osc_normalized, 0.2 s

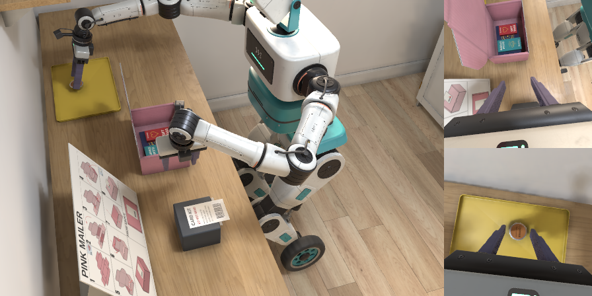R 708 -405 39, 31 -2 -95, -8 -100 0, 68. L 499 239 147, -3 -38 -93, -100 8 0, 70. Base. Camera 747 1175 1199, -26 -65 -72, -93 37 1

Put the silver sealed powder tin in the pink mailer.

[-0.003, -0.003, -0.083, 0.000, 0.000, 0.000, -0.07, 0.000, 0.000, 0.000, 0.000, 0.000, 0.000, -0.09, 0.000, 0.000, 0.000]
